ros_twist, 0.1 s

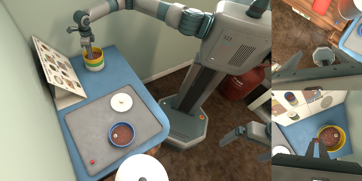R 235 -780 164, 0 1 -100, -92 -40 -1, 17. L 560 99 319, 0 0 -100, 0 -100 0, 128. Base. Camera 869 -239 902, -55 -18 -81, -38 92 6

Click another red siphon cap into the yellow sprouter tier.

right_twist: {linear: {x: -0.184, y: -0.138, z: -0.011}, angular: {x: 0.00, y: 0.00, z: 0.00}}
right_gripper: {position: 0.000}
left_twist: {linear: {x: 0.000, y: 0.000, z: 0.000}, angular: {x: 0.00, y: 0.00, z: 0.00}}
left_gripper: {position: 0.128}
cmd_vel: {linear: {x: 0.000, y: 0.000}, angular: {z: 0.00}}
